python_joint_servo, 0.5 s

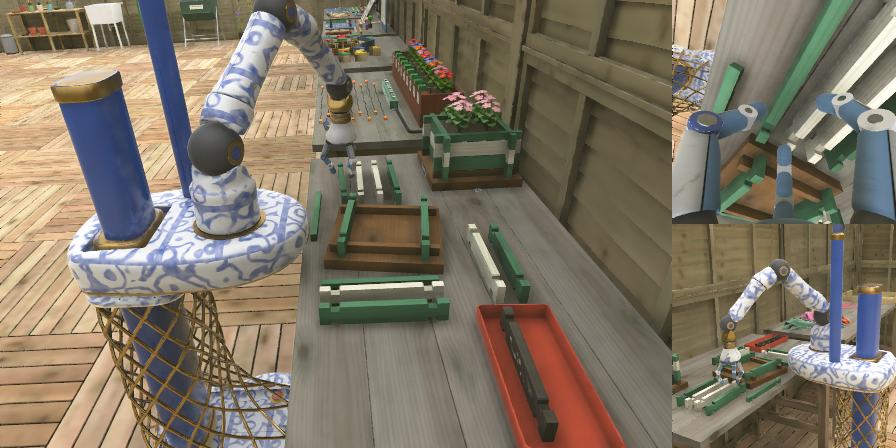R joints -60 41 -2 97 2 43 57, 315 419 94, 0 -1 -100, 100 0 0, 62, tips 0 -28 146, 39 22 147, -38 23 147. Torso joints 589. Base. Camera 321 -915 661, -2 87 -49, 100 0 -5
arm.servo_j([-1.055, 0.714, -0.040, 1.686, 0.035, 0.754, 0.998])
arm.gripper.move(0.062)
arm.move_thumb(0.000, -0.028, 0.146)
arm.move_index(0.039, 0.022, 0.147)
arm.move_middle(-0.038, 0.023, 0.147)
torso.move(0.589)
base.move(0.000, 0.000, 0.000)

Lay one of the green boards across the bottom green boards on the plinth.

arm.servo_j([-1.104, 0.877, -0.027, 1.443, 0.031, 0.827, 1.031])
arm.gripper.move(0.063)
arm.move_index(0.039, 0.022, 0.146)
arm.move_middle(-0.039, 0.023, 0.147)
